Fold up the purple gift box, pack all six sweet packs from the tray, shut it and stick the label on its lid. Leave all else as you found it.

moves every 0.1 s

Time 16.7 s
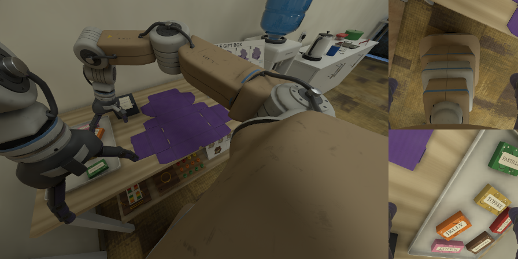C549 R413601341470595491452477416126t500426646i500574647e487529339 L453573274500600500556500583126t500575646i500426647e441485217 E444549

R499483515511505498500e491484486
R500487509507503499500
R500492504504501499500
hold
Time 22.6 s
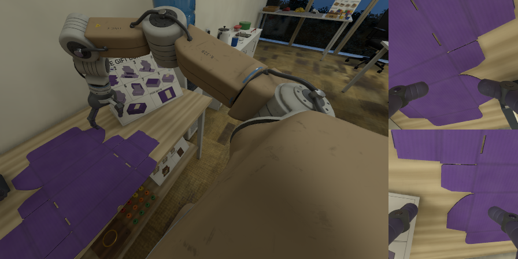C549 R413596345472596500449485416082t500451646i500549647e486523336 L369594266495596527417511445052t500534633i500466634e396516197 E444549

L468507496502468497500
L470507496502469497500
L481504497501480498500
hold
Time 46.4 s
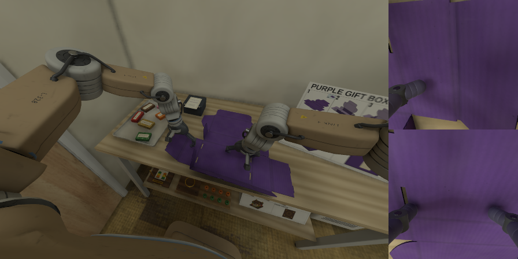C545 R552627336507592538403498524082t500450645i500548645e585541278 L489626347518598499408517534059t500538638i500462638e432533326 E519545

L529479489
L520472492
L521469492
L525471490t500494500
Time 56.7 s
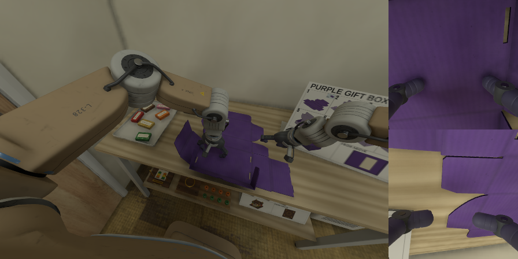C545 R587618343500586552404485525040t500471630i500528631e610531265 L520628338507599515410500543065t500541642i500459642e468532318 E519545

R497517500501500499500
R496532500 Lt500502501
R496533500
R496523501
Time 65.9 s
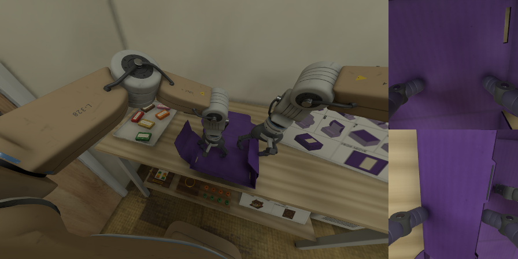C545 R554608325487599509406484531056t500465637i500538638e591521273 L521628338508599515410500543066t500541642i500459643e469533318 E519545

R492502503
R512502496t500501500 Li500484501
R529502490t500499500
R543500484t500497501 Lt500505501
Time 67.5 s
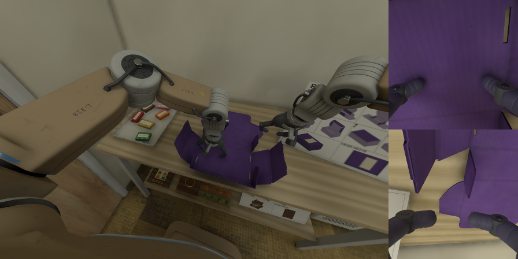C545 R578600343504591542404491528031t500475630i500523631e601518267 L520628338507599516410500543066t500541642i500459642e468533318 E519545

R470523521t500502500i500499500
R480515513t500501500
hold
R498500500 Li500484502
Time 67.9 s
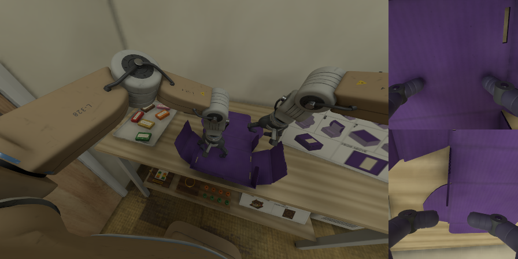C545 R571605348504590543404491528029t500477630i500522631e593523273 L520628338507599516410500543066t500541642i500459642e469532317 E519545

hold
R499503500
R500522500 Lt500506501
R499540500501501501500t500504500i500495500e498523506
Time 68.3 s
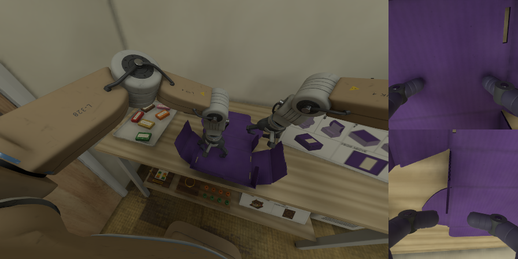C545 R571611348504590543404491528029t500477630i500522631e593525274 L520628338507598516410500543066t500541642i500459643e469533318 E519545

R498536500e498522505
R497519500t500504500i500495500
R496506500t500503500i500495500
R496501501t500503500i500495500
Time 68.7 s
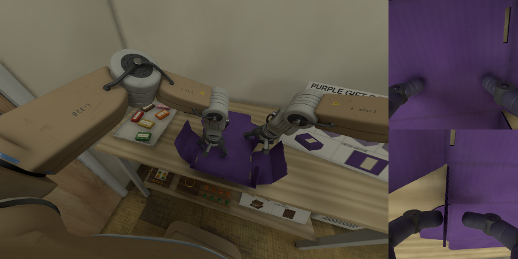C545 R570619348504590543405490529018t500482630i500516631e591531275 L520627338507599516410500543066t500541642i500459643e469532317 E519545

R496500500t500503500i500495500
R496500500t500503500i500495500
Rt500504500i500495500
R499499500t500504500i500495500
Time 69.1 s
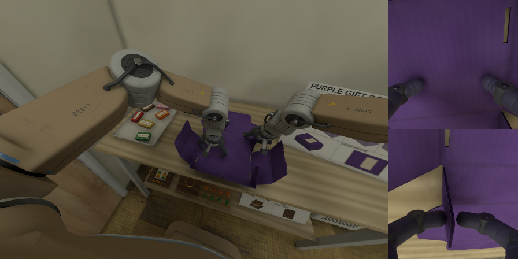C545 R569619349504590543405490529008t500486630i500510631e590532275 L520627338507599516410500543066t500541642i500459643e469532317 E519545

Rt500504500i500495500
Rt500504500i500495500 Lt500506501
Rt500504500
R499499498t500500499i500499499
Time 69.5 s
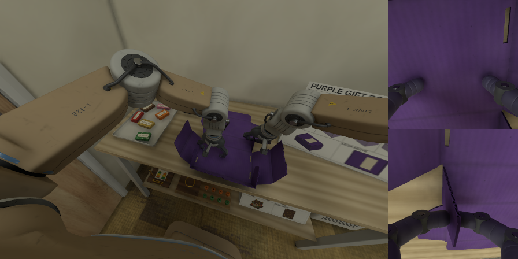C545 R569619349504590544405490529001t500489631i500507632e590532275 L520627338508599516410500543066t500541642i500459643e469532318 E519545

R497498492497500501500t500505496i500490493
R495498486494500502500t500511492i500482486
R494498482493500502500t500515489i500478482
R492500480492500503500
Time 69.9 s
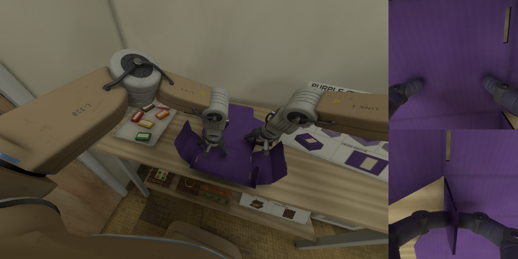C545 R568618344502592538405490530000t500489630i500505629e591530275 L520627338507599515410500543066t500542642i500459643e468532317 E519545

R491503479492499503500t500515489i500479484
R490506479491499503500i500479485
R490509479491500503500t500515490
R491510482492500503500 L499508499t500509504i500480504
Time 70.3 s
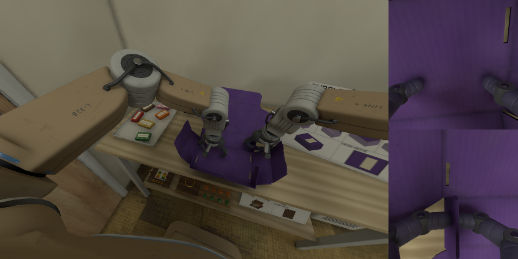C545 R565619337499596528405490531000t500490628i500505630e591530275 L520627338508599515410500543066t500542642i500459643e468532318 E519545

R494509488 L499498499t500510505i500479505
L498485498500499500500t500508503i500481503
R497505497499499501500t500514493i500477483 L496470495497494498500t500499500i500488500
R498505497499499501500 L493456493493489496500t500494498i500509499
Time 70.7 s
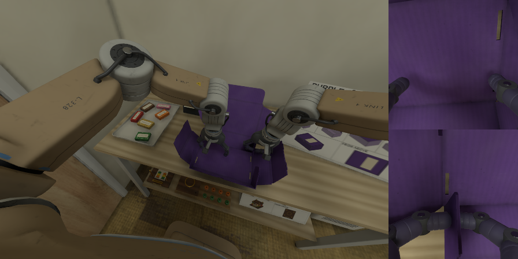C545 R564620334498597524406490531000t500490628i500506630e591530274 L519619336509599513407503538091t500548646i500440647e465528318 E519545

L491453491491487495500t500494498i500516498
R497505497 L489455491490485494500t500499501i500503501e474476504
L482463494488481492500t500492501i500513501e463484508
L474473496485477491500t500503502i500507501
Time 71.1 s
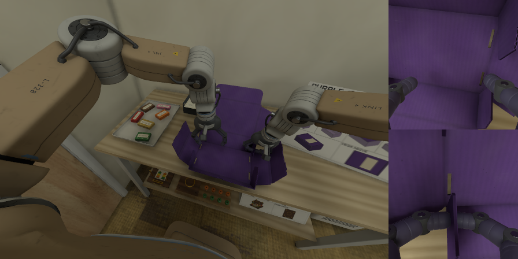C545 R564620334497597524405490531000t500490628i500505630e591530274 L514603333518598501402517513072t500542646i500453647e453520321 E519545

L469478498483475490500t500495500i500521498
L468479498483475489500t500507500i500496499
L468479497482474489500
L467480496482474489500t500504500i500490501
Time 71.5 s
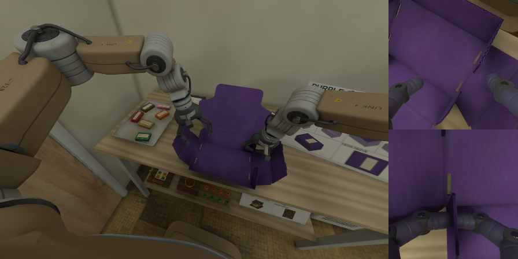C545 R564620334497597524405490531000t500490628i500505630e592530274 L503596332532594489407529477072t500546646i500457646e429523324 E519545

L466488496484476490500t500501500
Rt500514491i500478484 L465498495485478491500
L465503494485478491500
L466503493486479491500
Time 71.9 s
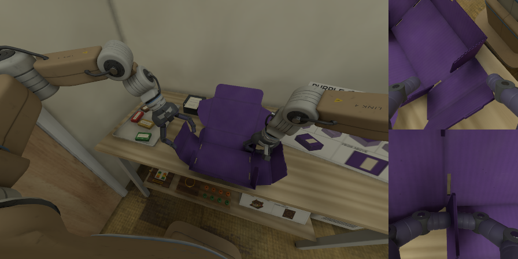C545 R564620334498597524405490531000t500490628i500505630e592530274 L488594330552584484429532437077t500547646i500453647e405531320 E519545

L465503494486479491500
L465504494486479491500
L465504494486479491500
L468504493487480491500
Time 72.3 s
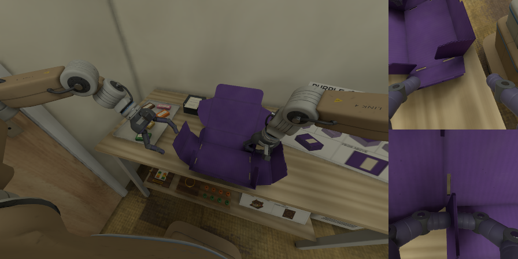C545 R564620334498597524406490531000t500490628i500505630e592530274 L475595329565575486452526416077t500547646i500453647e384539307 E519545

L481502495492488494500
L493500497
hold
hold
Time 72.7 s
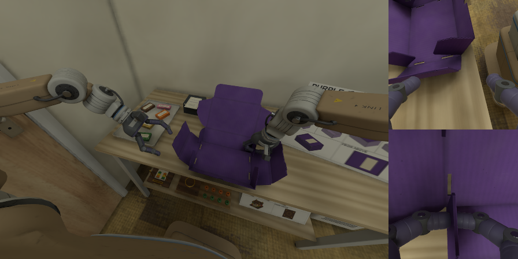C545 R564620334497597524405490531000t500490628i500505630e592530274 L470596328570570488463522410077t500547646i500453647e378541300 E519545

L501517497503498499500
L500535494505496497500
L500543492507495496500
R500505498 L502540492507495496500
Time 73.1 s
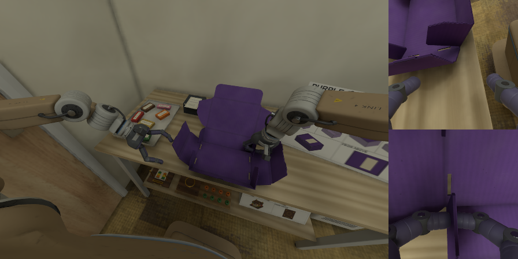C545 R564620334497597524405490531000t500490628i500505630e592530274 L471610326573568496468529410077t500547646i500453647e376545297 E519545

R496508495498503502500 L514526489506495496500e501509500
R492513492496508504500 L527508487505495497500
R488516492496515505500 L532493487505496497500
R486518493497522506500 L531486487506497497500
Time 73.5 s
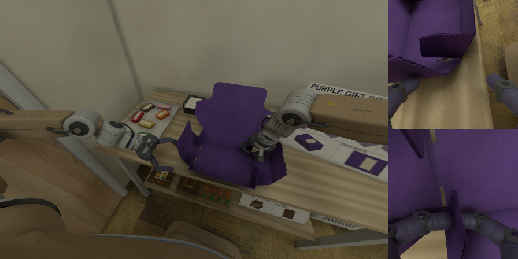C545 R561624332496598520412487546000t500491626i500506630e591533275 L481613322576564505475537410077t500547646i500453647e378549300 E519545

R487517497498525506500 L531487486509495494500
R490515500499525506500t500513494i500476482 L534491484511492492500i500500499
R493514499499518503500 L529496486509492493500
R496515497499511501500e490510504 L523497493505495496500i500501499
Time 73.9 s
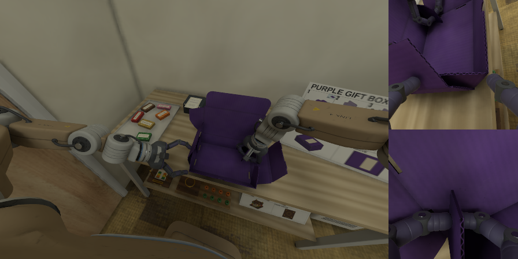C545 R557628332497598520431483570000t500492626i500506630e588539277 L493610317580556520487550414077t500547646i500453646e382554303 E519545

R497517495 L520498509502501500500e518501518
R499519494 L519498523501507502500i500501500
R499516495 L516499525503510502500t500499500
L512500518504512502500i500500501
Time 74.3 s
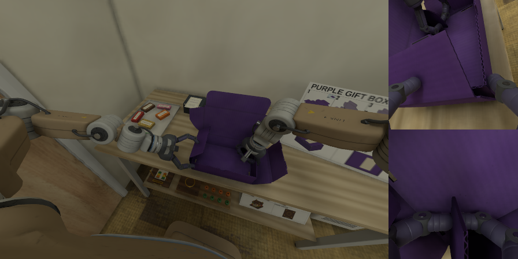C545 R556630332497598520433483572000t500492625i500507629e587539277 L500610325581556514478552417078t500548646i500454646e389554310 E519545

L511500508503515506500t500498500
L512500502501518512500
L513501500500517518500t500497500
L513502499500514523500t500496500i500506500
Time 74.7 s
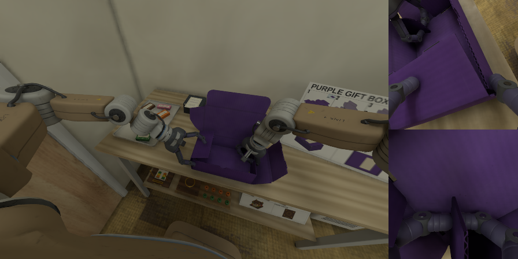C545 R557630332497598520433483572000t500492625i500507629e587539277 L504610326571570497451546426081t500549646i500452646e400548318 E519545

L511505499498510526500t500492500i500512500
L509507500496507526500t500487500i500518499
L507508501493505521500t500487500i500517499
L505509503490503516500t500491500i500509500
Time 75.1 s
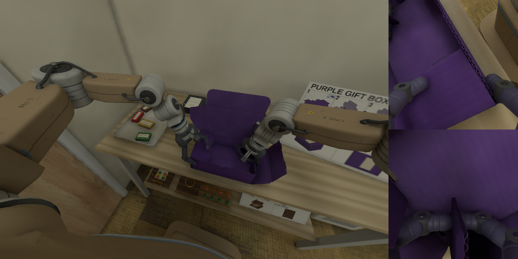C545 R556631332497598520433483572000t500492626i500507629e586540277 L506613325545588484432522430064t500545646i500464646e421539326 E519545

L502509503488498510500t500494500i500503500e529495504
L499509503488494506500t500496500i500498501e516501502
L497510504489490503500t500498500i500495501
L495510504490488501500t500498500i500496500
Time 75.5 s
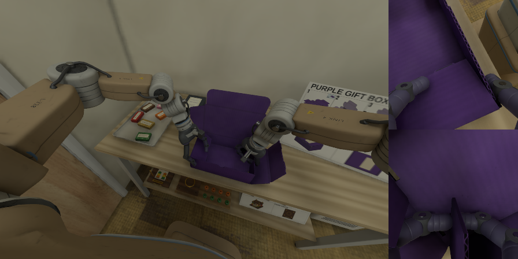C545 R556631332497598520432483572000t500492626i500507629e586540277 L506617326541587473439504421064t500544646i500463646e428539326 E519545

L495509503491488501500t500499500i500496499
L495507503493489500500i500497499
L497504501i500497500
Lt500499500
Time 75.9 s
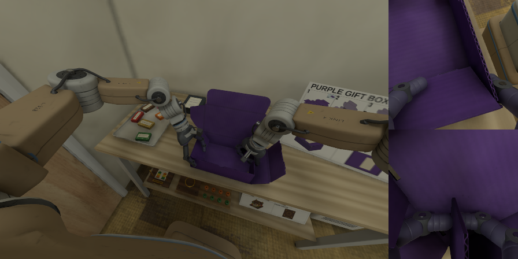C545 R556631332497598520432483572000t500492626i500507629e586540277 L505619327544585471448498415065t500543646i500462646e426543326 E519545

Lt500501500
Li500496500
L498500500500500501500
L495500500503506503500t500499500
L492499500505512505500t500499500
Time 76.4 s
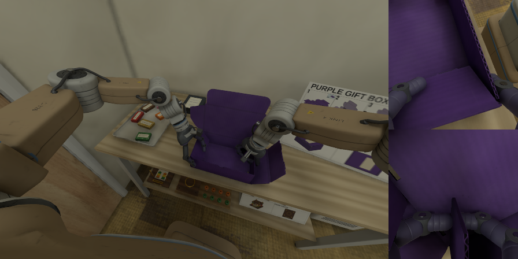C545 R556631332497598520432483572000t500492626i500507629e586540277 L504619327542586471445499417068t500545646i500460646e426542326 E519545

L491499500506515506500
L491499500508517506500
L492499500511521509500
L493500501513524511500i500503498
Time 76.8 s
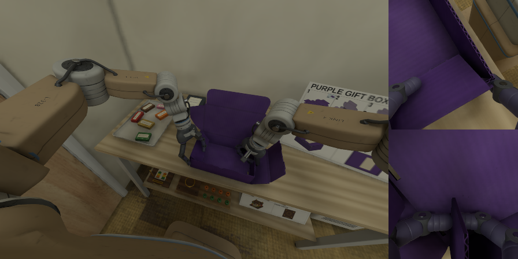C545 R556631332497598520432483572000t500492626i500507629e586540277 L501619327527592472426502433073t500544646i500454646e434536326 E519545

L497500504513522511500t500492499i500515499
L500501506511516508500t500484498i500526497
L502502508511512507500t500477495i500537492
L502504508511511506500t500482496i500534491
